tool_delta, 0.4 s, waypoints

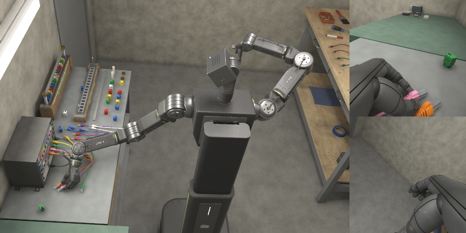R 465 1234 1714, 0 100 0, -2 0 100, 81, tips 13 -10 103, 18 89 104, 3 90 105, -11 90 102, -24 88 86. L -421 1576 1019, -60 70 -38, -56 -3 83, 3, tips 12 -27 104, 13 -48 105, 5 -37 60, -8 -34 53, -17 -33 48. Base. Camera 1588, 6 71 70, 100 -8 0

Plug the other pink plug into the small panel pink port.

R500500500500500500500 L512498477498500504497t501489497i502509497m500500496r500500498l500500498 B500500500
